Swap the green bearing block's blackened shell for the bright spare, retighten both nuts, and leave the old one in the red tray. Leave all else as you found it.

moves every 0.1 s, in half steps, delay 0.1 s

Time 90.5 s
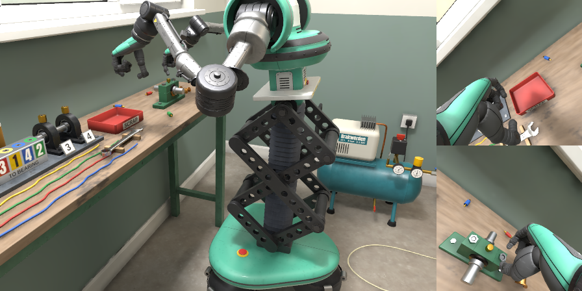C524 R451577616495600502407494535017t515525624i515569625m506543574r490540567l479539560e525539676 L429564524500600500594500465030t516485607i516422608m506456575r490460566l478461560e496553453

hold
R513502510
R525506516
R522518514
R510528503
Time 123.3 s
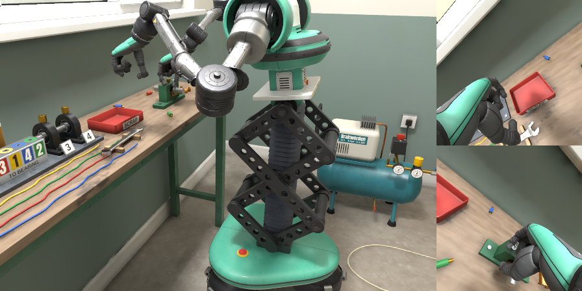C524 R450581592495600503407494535016t515524625i516567625m507543574r490541566l478539560e504516661 L429564524500600500594500465030t516485607i516422608m506456575r490460566l478461560e496553453

R497480501i499501500
R471486523i500503500
R451494539
R462498531i500502500
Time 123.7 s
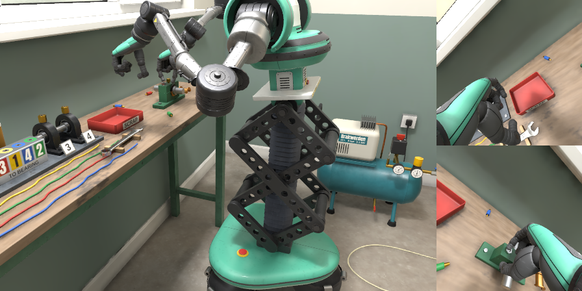C524 R447578594495600503407494536016t515524625i515567625m507543574r490541566l478539560e504514661 L429564524500600500594500465030t516485607i516422608m506456575r490460566l478461560e496553453

R486498513
R499498502
hold
hold
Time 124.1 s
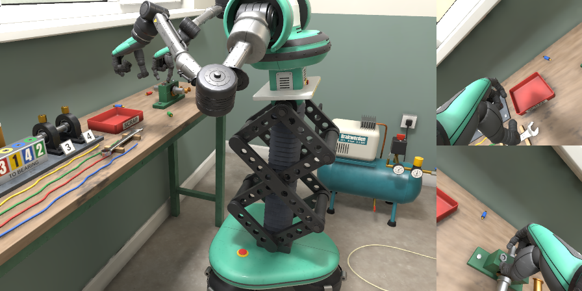C524 R443577597495600502407494536017t515524625i515569625m507543574r490541566l478539560e505514662 L429564524500600500594500465030t516485607i516422608m506456575r490460566l478461560e496553453

hold
R515500511
R526502519
R520516518
R508528507
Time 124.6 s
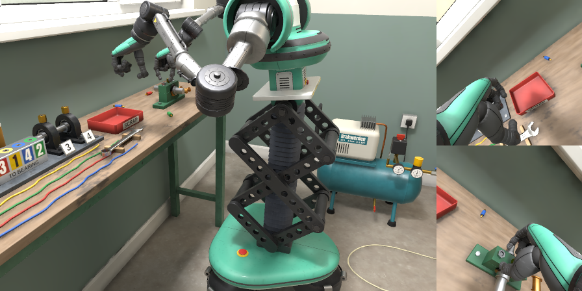C524 R446578599495600502407494536017t515524625i515569625m507543574r490541566l478539560e507514665 L429564524500600500594500465030t516485607i516422608m506456575r490460566l478461560e496553453

R503522490
R503508479
R499500477
R496500482
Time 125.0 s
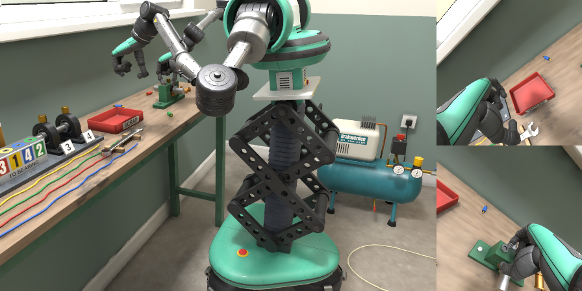C524 R447582598495600503407494536018t515524625i515571625m507543574r490541566l478539560e506516664 L429564525500600500594500465030t516485607i516422608m506456575r490460566l478461560e496553453

R498500483
R504498481i501495500
R510498483i501494500
R514500487i501492499
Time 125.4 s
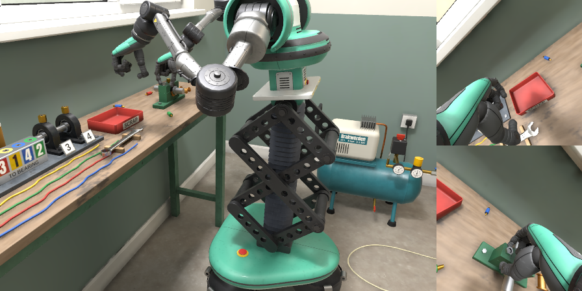C524 R446582595495600503407494536020t515524625i514574626m507543574r490541566l478539560e504516661 L429564525500600500594500465030t516485607i516422608m506456575r490460566l478461560e496553453

R517500494i501491499
R521500500i501490498
R527500506i500489498
R532500513i499490498
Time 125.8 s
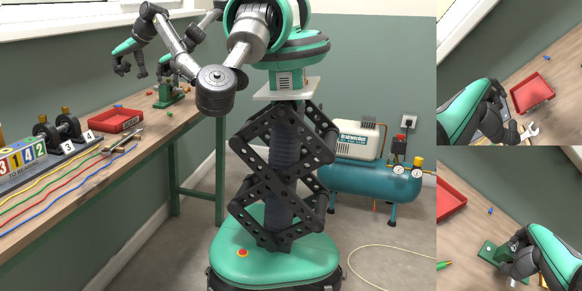C524 R449581592494600502407494535019t515524625i516572626m507543574r490541566l478539560e504516661 L429564524500600500594500465030t516485607i516422608m506456575r490460566l478461560e496553453

R520500530
R505498537i499503501
R482500531i499506501
R467500518
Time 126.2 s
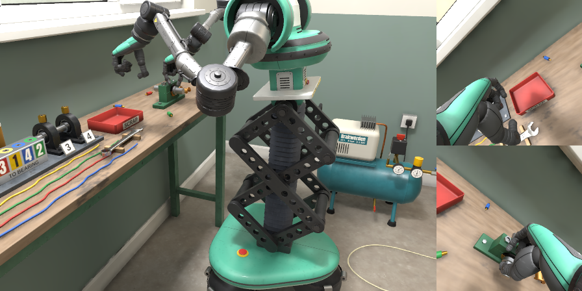C524 R452581598495600502407494536015t515524625i515565625m507543574r490541566l478539560e508516666 L429564525500600500594500465030t516485607i516422608m506456575r490460566l478461560e496553453

R469500499i500503500
R483498481
R492498477
R494498478
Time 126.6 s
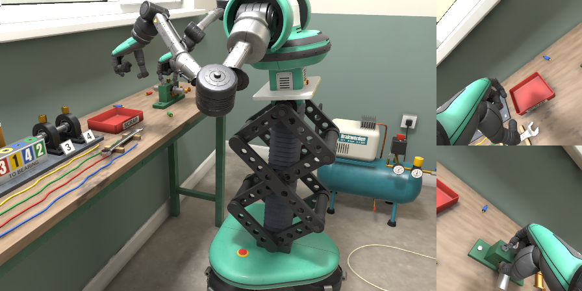C524 R447582598495600503407494536018t515524625i514570625m507543574r490541566l478539560e507516664 L429564525500600500594500465030t516485607i516422608m506456575r490460566l478461560e496553453

R497500480i501497500
R504500481i501495500
R511500485
R516500488i501493499
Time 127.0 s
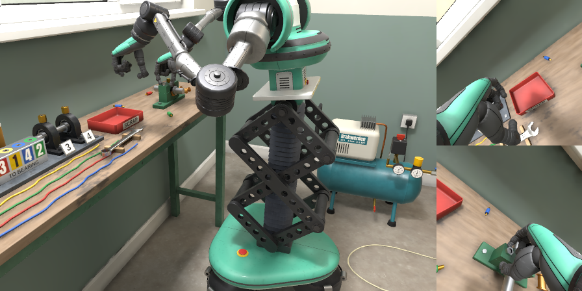C524 R446582595495600503407494536019t515524625i515574626m507543574r490541566l478539560e504516661 L429564524500600500594500465030t516485607i516422608m506456575r490460566l478461560e496553453

R519500495i501492499
R522500498i501490498
R528500504i500489498
R533500511i499488498
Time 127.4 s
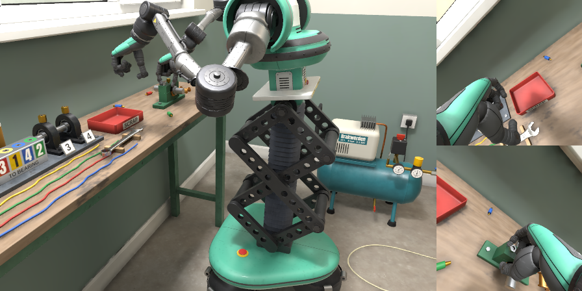C524 R448581592494600502407494535020t515524625i516574626m507543574r490541566l478539560e504516661 L429564524500600500594500465030t516485607i516422608m506456575r490460566l478461560e496553453

R523500529i499493499
R506500538i499501500
R481500533i499505501
R467498518500500500500i499506501
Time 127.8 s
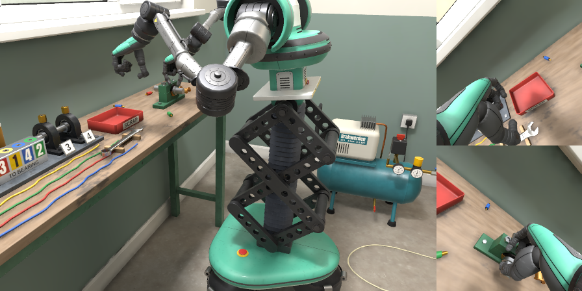C524 R453582597494600502407494536014t515524625i516563624m507543574r490541566l478539560e508516665 L430564525500600500594500465030t516485607i516422608m506456575r490460566l478461560e496553453

R470498497
R484500480
R492500477
R496498479
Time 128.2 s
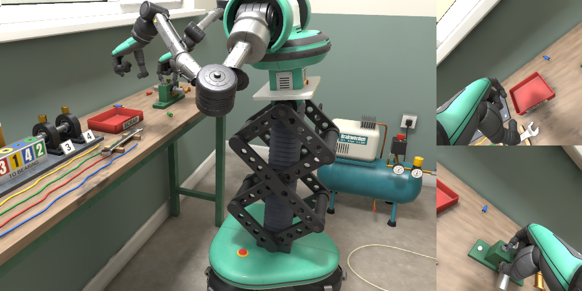C524 R447582598495600503407494536018t515524625i514570626m507543574r490541566l478539560e507516664 L429564524500600500594500465030t516485607i516422608m506456575r490460566l478461560e496553453

R499500481
R504500481i501495499
R509500484
R516500488i501493499
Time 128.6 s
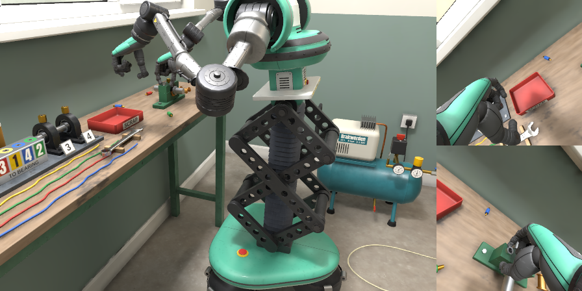C524 R446582595494600503407494536019t515524625i514574626m507543574r490541566l478539560e504516661 L429564525500600500594500465030t516485607i516422608m506456575r490460566l478461560e496553453

R520498493i501492499
R522500498i501490499
R528500504i500488498
R533500511i500488498
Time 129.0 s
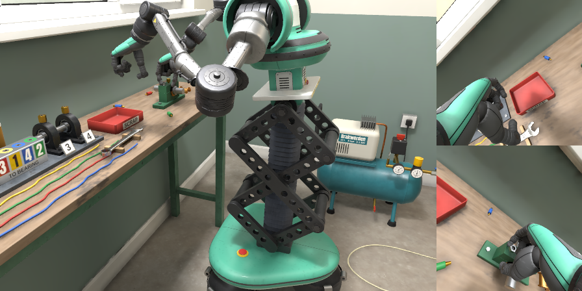C524 R449581592494600502406494535019t515524625i517572626m507543574r490541566l478539560e504516661 L429564524500600500594500465030t516485607i516422608m506456575r490460566l478461560e496553453

R523500529
R506500538i499502500
R483500534i499505501
R467500518i499506501
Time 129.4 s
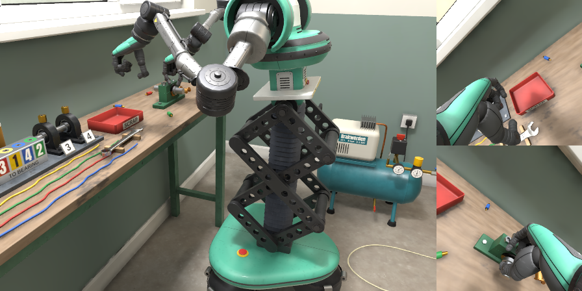C524 R453581597494600502407494536014t515524625i516563624m507543574r490541566l478539560e508516665 L430564525500600500594500465030t516485607i516422608m506456575r490460566l478461560e496553453

R470498497
R484498480
R492500477
R496500479
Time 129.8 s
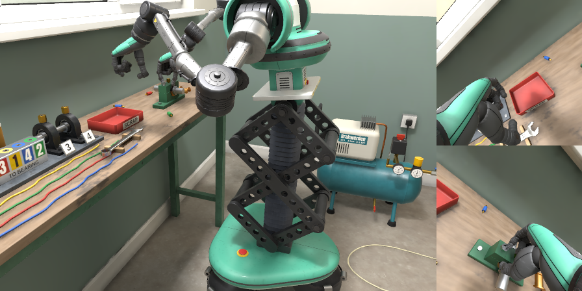C524 R447581598495600503407494536018t515524625i515570625m507543574r490541566l478539560e507516664 L429564524500600500594500465030t516485607i516422608m506456575r490460566l478461560e496553453

R499500481
R504498481i501495500
R509498484i501494499
R514500487i501493499
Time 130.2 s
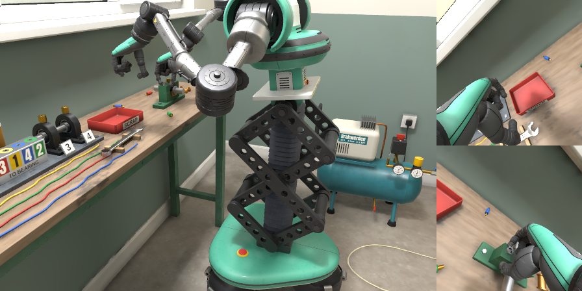C524 R446581595494600503407494536019t515524625i514574626m507543574r490541566l478539560e504516661 L429564525500600500594500465030t516485607i516422608m506456575r490460566l478461560e496553453

R520500493i501491499
R522498498
R519494495i500489498
R517488491i499490498
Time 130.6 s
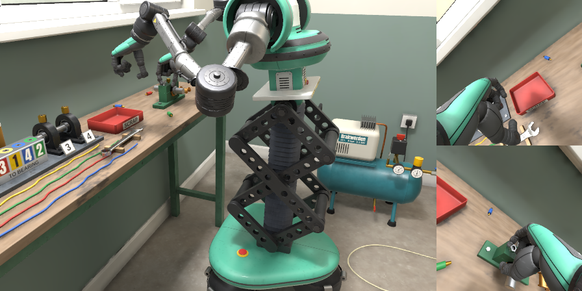C524 R448581592494600502407494535019t515524625i516573626m507543574r490541566l478539560e504516661 L429564524500600500594500465030t516485607i516422608m506456575r490460566l478461560e496553453

R510482494
R499480502i499503501
R472486521i499505501
R451494539i499505501
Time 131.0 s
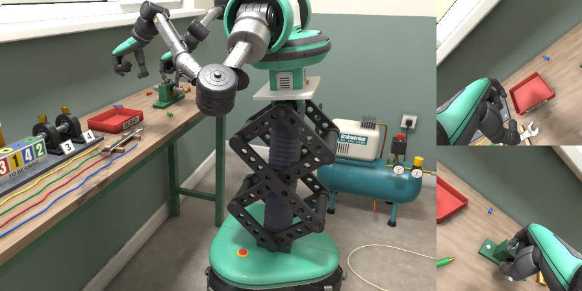C524 R450578592494600502407494535015t515524625i515565625m507543574r490541566l478539560e504514661 L429564525500600500594500465030t516485607i516422608m506456575r490460566l478461560e496553453

R461498533i500503500
hold
hold
hold
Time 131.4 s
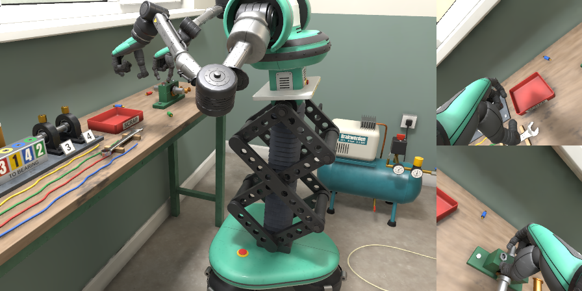C524 R443577597495600502407494536017t515524625i515569625m507543574r490541566l478539560e506514663 L429564525500600500594500465030t516485607i516422608m506456575r490460566l478461560e496553453

hold
R500500500
R507500504
R518500512
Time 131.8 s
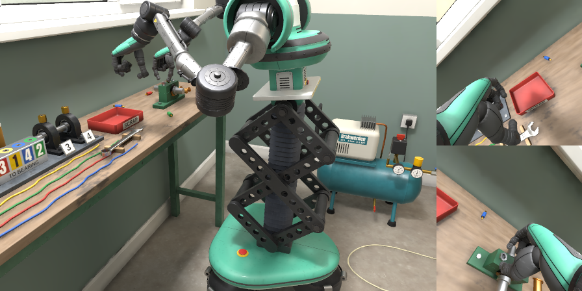C524 R444577597494600502407494536017t515524625i515569625m507543574r490541566l478539560e506514663 L429564524500600500594500465030t516485607i516422608m506456575r490460566l478461560e496553453

R522508514
R513522510
R504526497
R503514483
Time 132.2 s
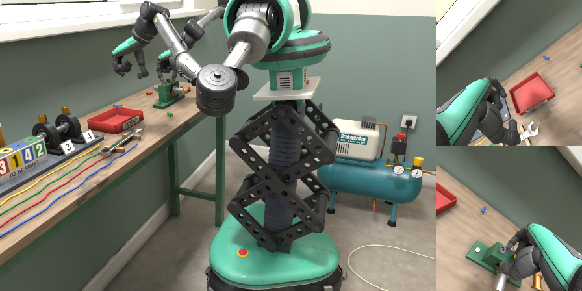C524 R447581599494600502407494536017t515524625i515569625m507543574r490541566l478539560e507516665 L429564525500600500594500465030t516485607i516422608m506456575r490460566l478461560e496553453

R501502478
R497498480
R496498482
R501498482i501495500
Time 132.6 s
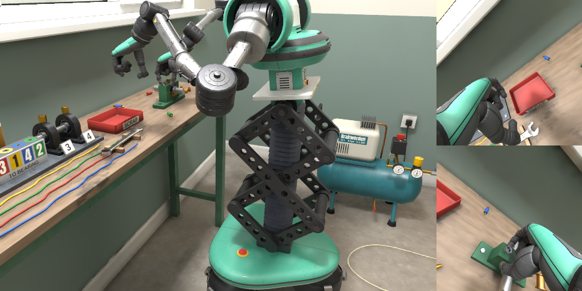C524 R446581596494600503407494536019t515524625i514573626m507543574r490541566l478539560e505516663 L429564525500600500594500465030t516485607i516422608m506456575r490460566l478461560e496553453

R507500483i501494499
R512500486i501493499
R517500491i501492499
R520498497i500491499
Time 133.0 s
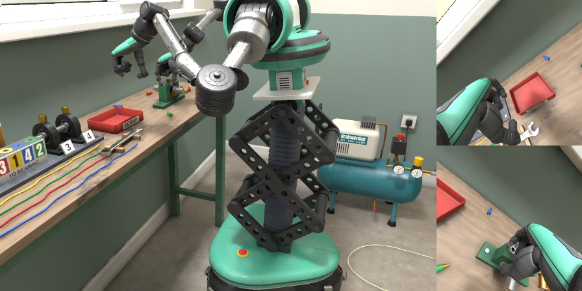C524 R447581593494600502407494535019t515524625i515573626m507543574r490541566l478539560e504516661 L429564524500600500594500465030t516485607i516422608m506456575r490460566l478461560e496553453

R523500504
R527500508i499493498
R523500520
R512498532i499502500
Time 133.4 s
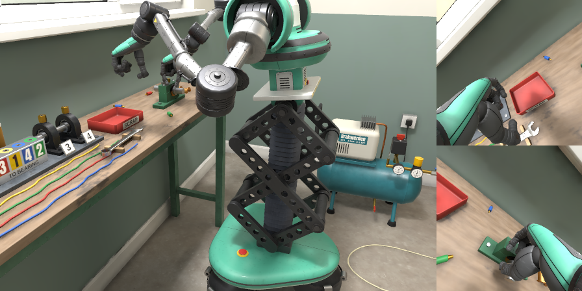C524 R452581593494600502407494535015t515524625i515564624m507543574r490541566l478539560e505516662 L429564524500600500594500465030t516485607i516422608m506456575r490460566l478461560e496553453

R492498535i500505501
R472500526i500505501
R467500509
R477500487
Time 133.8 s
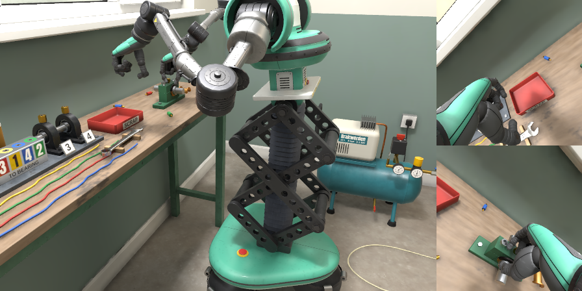C524 R449581599495600502407494536016t515524625i515568625m507543574r490541566l478539560e508516666 L429564525500600500594500465030t516485607i516422608m506456575r490460566l478461560e496553453

R488498477i500501500
R492498477
R496498479
R502500480
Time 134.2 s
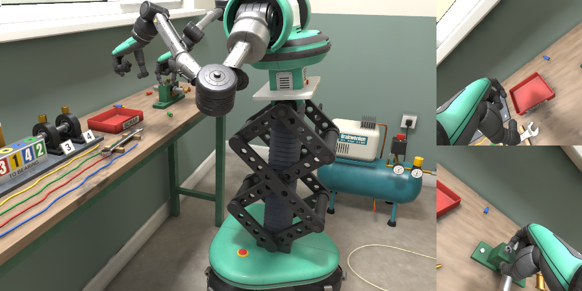C524 R446581596495600503407494536019t515524625i515573626m507543574r490541566l478539560e505516663 L429564525500600500594500465030t516485607i516422608m506456575r490460566l478461560e496553453

R508500482i501495500
R512500486i500494500
R517498491i500493500
R520500497i500492499
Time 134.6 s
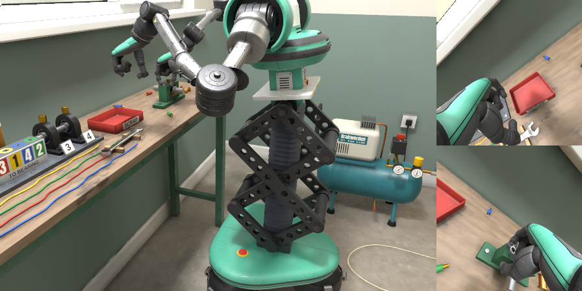C524 R447581593494600502407494536020t515524625i515574626m507543574r490541566l478539560e504516661 L429564524500600500594500465030t516485607i516422608m506456575r490460566l478461560e496553453

R520496497i500491498
R517490494i500491498
R512484491
R506482494i500502500
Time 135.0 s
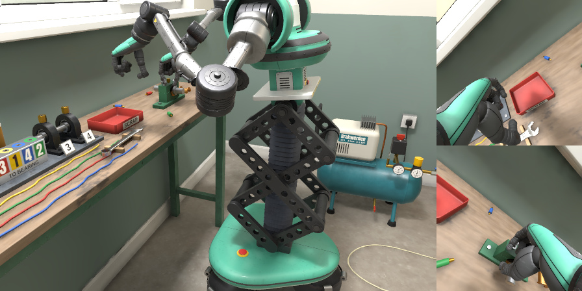C524 R450580591494600502407494535015t515524625i515565625m507543574r490541566l478539560e504516661 L429564524500600500594500465030t516485607i516422608m506456575r490460566l478461560e496553453

R485484510i500504501
R458490534
R452496540
R473500524
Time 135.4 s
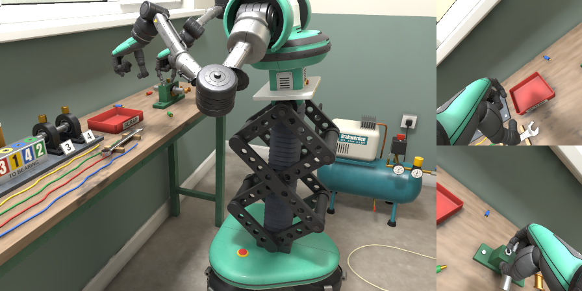C524 R445577595495600502407494536017t515524625i515568626m507543574r490541566l478539560e505515662 L429564524500600500594500465030t516485607i516422608m506456575r490460566l478461560e496553453

hold
hold
hold
hold
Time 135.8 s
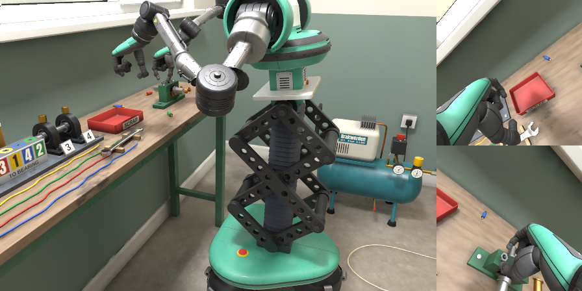C524 R443577597495600502407494536017t515524625i515568626m507543574r490541566l478539560e505515663 L429564524500600500594500465030t516485607i516422608m506456575r490460566l478461560e496553453

R503500499500526500500t500504500i499497500
R501500498500556500500t500506499i500496499r500500499l501500499
R499500497500580500500t500503500i500497500r500499500l501500500
R499500497502594501500t500501500i500499500e451514420
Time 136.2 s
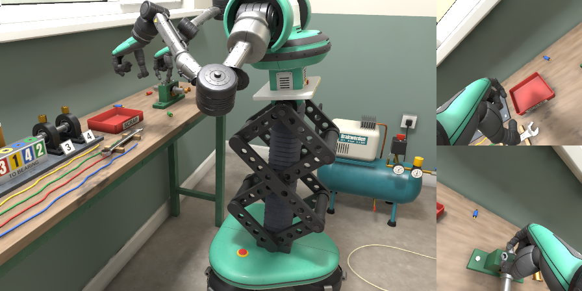C524 R443577597495600503419494559011t515528624i515565625m507543574r490541566l479539559e502515658 L429564525500600500594500465030t516485607i516422608m506456575r490460566l478461560e496552453

R501504498502592501500e458490419
R501508498502578501500e469468425
R500512500502548501500e483468452
R502514501e491486475
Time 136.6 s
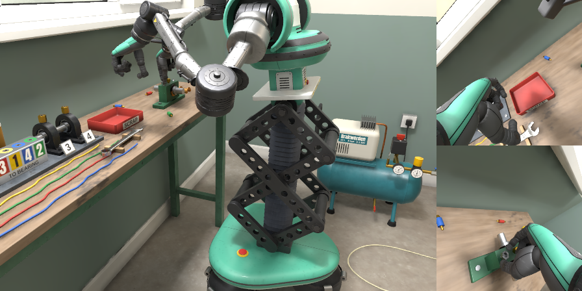C524 R443579597498600506467494594011t515528625i515565625m507543574r490540566l479539560e494514643 L429564524500600500594500465030t516485607i516422608m506456575r490460566l478461560e496552453

R502510501500504500500e498494495
hold
R500500500
hold
Rt500503500i500497500
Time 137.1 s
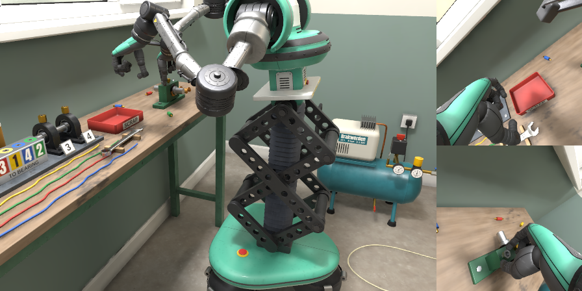C524 R444581597498600506471494595011t515528625i515565625m507543574r490540566l479539560e493512640 L429564524500600500594500465030t516485607i516422608m506456575r490460566l478461560e496553453

Rt500506500i500495500
Ri500495500
Rt500506500i500499500
Rt500501499i500497499
Rt500505498i501494498m500500499r500501498l500500499
